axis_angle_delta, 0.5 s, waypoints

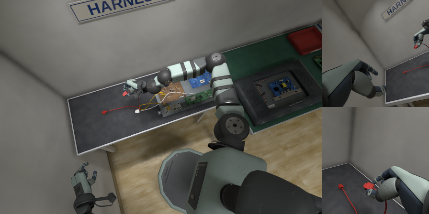R 569 -298 183, 40 40 -82, 82 -57 12, 7, tips 12 25 105, 13 52 106, 5 38 53, -8 36 47. L 522 96 294, 20 -46 -86, -81 41 -41, 21, tips 13 -16 104, 13 -63 105, 5 -37 62, -8 -34 55. Base. Camera 270 -3 985, 11 -33 -94, -94 -35 1

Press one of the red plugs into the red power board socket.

right position: -7.7 -9.6 -0.1; rotation: -0.83 0.06 0.56 20.4; gripper: 0.0; thumb: 0.1 0.8 -0.2; index: 0.1 -0.9 -0.3; middle: 0.0 -0.1 0.3; ring: 0.0 -0.1 0.2
left position: 0.0 0.0 0.0; rotation: -0.34 -0.90 0.25 0.2; gripper: 2.1; thumb: 0.0 0.0 0.0; index: 0.0 0.0 0.0; middle: 0.0 0.0 0.0; ring: 0.0 0.0 0.1
base: -0.1 0.0 0.0
